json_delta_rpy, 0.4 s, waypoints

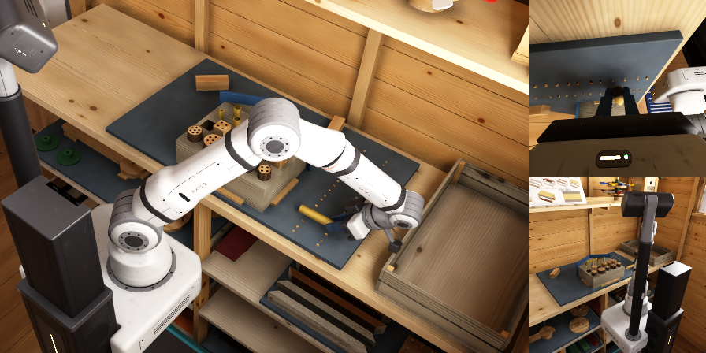R 403 -324 931, -1 68 -73, -100 -2 0, 19. Base. Camera -523 -658 2049, 60 36 -71, 58 -81 9

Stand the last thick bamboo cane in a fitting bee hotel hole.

{"arm": {"position": {"x": 25.9, "y": 66.4, "z": 110.5}, "rotation": {"roll": -26.5, "pitch": -2.9, "yaw": 4.4}, "grip": 0.00}, "base": {"forward": -0.2, "left": 0.0, "turn_left": 0.0}}
